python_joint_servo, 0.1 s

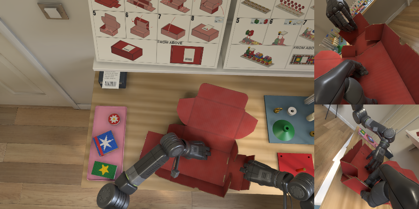R joints 79 31 -68 86 99 -66 -50, 528 -32 104, 12 11 -99, -10 99 9, 0, tips 16 34 123, 21 47 124, 4 49 123, -13 48 122, -28 49 109. L joints 48 36 -32 92 73 -78 -42, 530 179 17, 6 1 -100, -33 95 -1, 69, tips 14 -2 124, 20 -83 125, 4 -89 125, -12 -90 122, -27 -90 109. Torso joints 208. Base. Camera 317 255 1163, 30 14 -94, 41 -91 -1
right.servo_j([1.382, 0.535, -1.192, 1.500, 1.734, -1.152, -0.876])
right.gripper.move(0.000)
right.move_thumb(0.016, 0.034, 0.123)
right.move_index(0.021, 0.047, 0.124)
right.move_middle(0.004, 0.049, 0.123)
right.move_ring(-0.013, 0.048, 0.122)
right.move_little(-0.028, 0.049, 0.109)
left.servo_j([0.832, 0.624, -0.564, 1.598, 1.268, -1.370, -0.735])
left.gripper.move(0.069)
left.move_thumb(0.014, -0.002, 0.124)
left.move_index(0.020, -0.083, 0.125)
left.move_middle(0.004, -0.089, 0.125)
left.move_ring(-0.012, -0.090, 0.122)
left.move_little(-0.027, -0.090, 0.109)
torso.move(0.208)
base.move(0.000, 0.000, 0.000)

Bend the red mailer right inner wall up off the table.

right.servo_j([1.497, 0.417, -1.279, 1.488, 1.611, -1.229, -0.706])
right.move_thumb(0.017, 0.046, 0.120)
right.move_index(0.020, 0.039, 0.121)
right.move_ring(-0.012, 0.044, 0.120)
left.servo_j([0.821, 0.620, -0.574, 1.588, 1.259, -1.363, -0.743])
left.move_thumb(0.015, -0.005, 0.124)
left.move_index(0.021, -0.089, 0.126)
left.move_little(-0.028, -0.092, 0.108)
